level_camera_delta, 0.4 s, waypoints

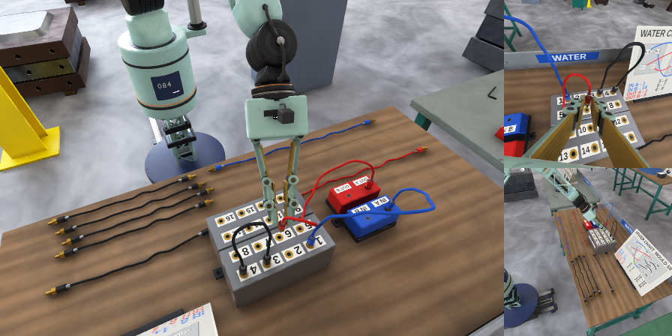R 47 531 358, 5 77 -64, -100 -1 -9, 16. Base. Camera 721, -2 73 68, 100 3 0

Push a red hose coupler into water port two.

R513509475481503498484 B500500500
